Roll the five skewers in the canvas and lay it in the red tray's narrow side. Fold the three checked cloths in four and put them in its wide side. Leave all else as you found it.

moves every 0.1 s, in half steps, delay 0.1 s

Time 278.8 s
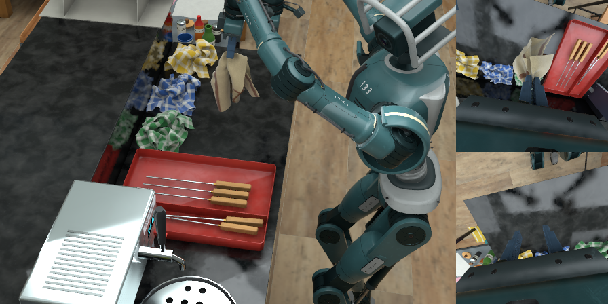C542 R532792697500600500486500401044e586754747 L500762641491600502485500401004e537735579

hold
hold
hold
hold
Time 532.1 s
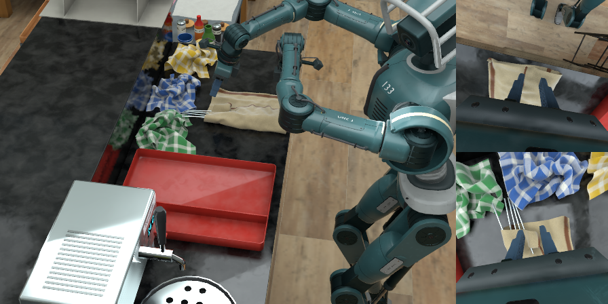C542 R488821677470595504514500599032e567765718 L544822666500600500485500401031e543771591

hold
R503506499 L499508502
R503512499 L501514503500500500503
R503520499 L502520504
R504524501 L501524503
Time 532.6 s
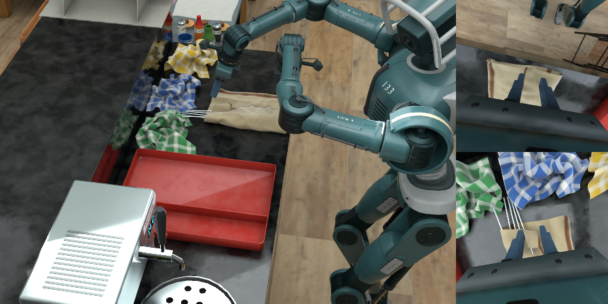C542 R489822677470595504514500599032e567765719 L544823666500600500485500401034e543772591

R507526500 L501528503
R507528500 L501528506
R507528500 L501528506
R506526499 L501528503
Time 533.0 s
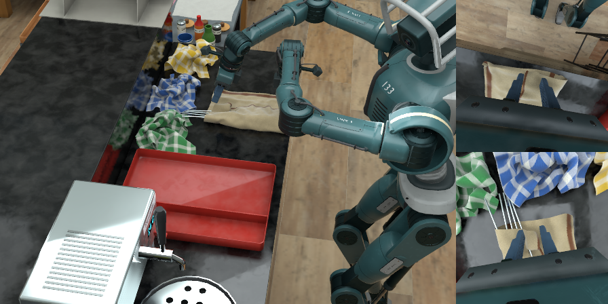C542 R490828677470595504514500599032e567768720 L544829667500600500485500401034e543775592

R504524501e500502500 L501526503
R504522501e500500500 L501522503e504506505
R503514499e501504503 L501516503e498500503
R503510499 L499510502
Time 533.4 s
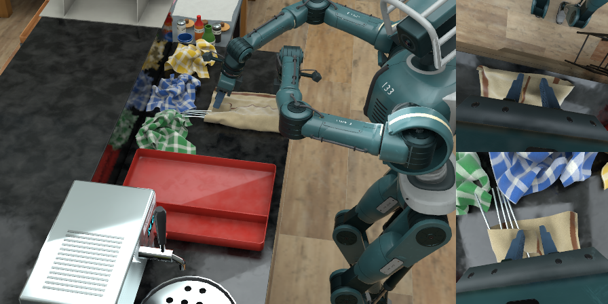C542 R491833677470595504514500599032e567769720 L545835668500600500485500401034e543778593

hold
L500500500
R500500500500500500495 L500500500500500500496
L500500500
